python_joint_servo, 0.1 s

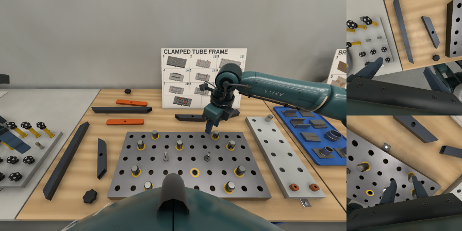R joints 82 40 -86 104 -96 90 20, 446 -149 954, 0 1 -100, 70 -71 -1, 42. L joints 92 94 -79 119 -83 102 0, 320 431 1054, 0 0 -100, -44 -90 0, 110. Torso joints 421. Base. Head 0 45. Camera 111 0 1351, 71 0 -71, 0 -100 0
right.servo_j([1.424, 0.696, -1.494, 1.823, -1.678, 1.573, 0.345])
right.gripper.move(0.042)
left.servo_j([1.608, 1.646, -1.378, 2.077, -1.457, 1.772, -0.007])
left.gripper.move(0.110)
torso.move(0.421)
base.move(0.000, 0.000, 0.000)
head.move(0.000, 0.785)

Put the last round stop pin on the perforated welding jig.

right.servo_j([1.421, 0.810, -1.481, 1.766, -1.671, 1.566, 0.175])
head.move(-0.002, 0.785)
